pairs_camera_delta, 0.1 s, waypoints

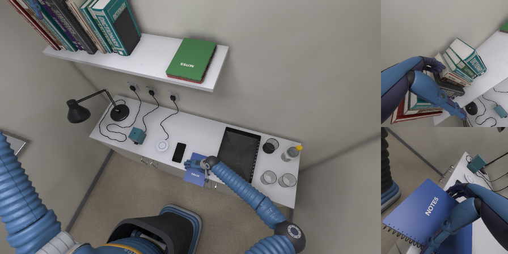R 44 311 1214, 7 53 85, -93 -27 24, 116, tips 15 -46 127, 23 120 137, 5 123 134, -11 120 133. L -453 -410 569, 11 43 89, -34 86 -38, 116, tips 15 27 139, 23 -111 142, 6 -111 142, -10 -112 137. Camera 1234, -11 -43 -90

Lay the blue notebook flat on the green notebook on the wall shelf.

R: position x=-1 y=+3 z=+1 rotation rx=-0.5 ry=+0.0 rz=-0.1 thumb thumb_x=+0 thumb_y=+1 thumb_z=+0 index index_x=+0 index_y=-1 index_z=+0 middle middle_x=+0 middle_y=-1 middle_z=+0 ring ring_x=+0 ring_y=-1 ring_z=+0 | L: position x=-1 y=+0 z=+0
